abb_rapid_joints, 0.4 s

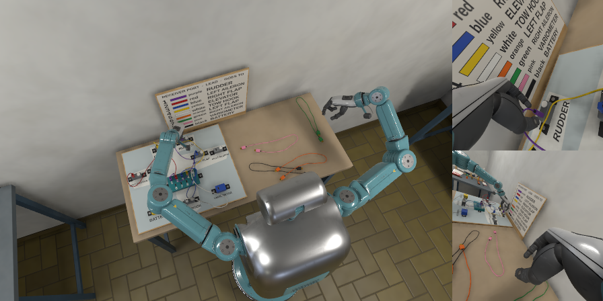R joints 93 81 -53 90 123 -82 -22, 472 -391 243, -3 31 -95, 75 63 18, 15, tips 15 25 125, 15 68 126, 7 43 74. L joints 114 42 -113 71 99 -38 -3, 695 277 76, 12 7 -99, -87 49 -7, 12, tips 15 -28 124, 15 -67 125, 6 -43 73. Torso joints 229. Base. Camera -41 268 1356, 41 -13 -90, -34 -94 -2
T_ROB_R: MoveAbsJ [92.7,80.8,-53.0,89.8,122.9,-82.0,-21.5], vmax, fine, tool0;
T_ROB_R: g_MoveTo 15.1;
T_ROB_R: Set_thumb [15.1,25.4,124.6];
T_ROB_R: Set_index [15.5,67.7,125.6];
T_ROB_R: Set_middle [6.7,43.2,74.0];
T_ROB_L: MoveAbsJ [114.0,41.9,-113.4,70.8,99.4,-37.9,-3.5], vmax, fine, tool0;
T_ROB_L: g_MoveTo 12.2;
T_ROB_L: Set_thumb [15.2,-27.8,124.0];
T_ROB_L: Set_index [15.2,-66.8,125.0];
T_ROB_L: Set_middle [5.9,-43.1,73.4];
Set_torso [229.2];
Set_base [0.0,0.0,0.0];

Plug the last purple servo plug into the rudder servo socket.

T_ROB_R: MoveAbsJ [92.8,80.7,-52.9,89.8,122.9,-82.1,-21.5], vmax, fine, tool0;
T_ROB_R: g_MoveTo 14.9;
T_ROB_R: Set_thumb [15.5,24.8,124.4];
T_ROB_R: Set_index [14.8,67.3,125.5];
T_ROB_R: Set_middle [6.6,43.2,74.1];
T_ROB_L: MoveAbsJ [118.6,38.6,-121.0,72.3,91.6,-39.2,23.5], vmax, fine, tool0;
T_ROB_L: g_MoveTo 12.0;
T_ROB_L: Set_thumb [14.8,-28.1,124.0];
T_ROB_L: Set_index [15.0,-66.2,124.9];
T_ROB_L: Set_middle [5.7,-43.3,73.7];
